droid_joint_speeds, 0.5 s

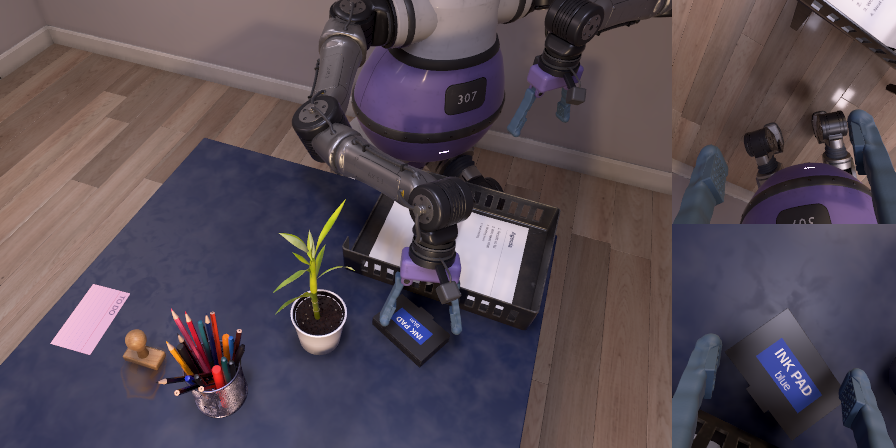R joints 82 35 -63 53 57 -91 42, 693 -419 58, 28 -18 -94, -50 -87 2, 98. L joints 111 6 -88 84 -70 96 -101, 439 -32 158, 0 0 -100, 0 -100 0, 100. Torso joints 23. Camera 1071 -725 807, -62 26 -74, 39 92 0

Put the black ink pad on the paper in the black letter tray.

[0.06, 0.02, -0.04, -0.13, 0.26, 0.13, -0.82, 0.02, 0.00, 0.00, 0.00, 0.00, 0.00, 0.00, 0.00, 0.00, -0.001]
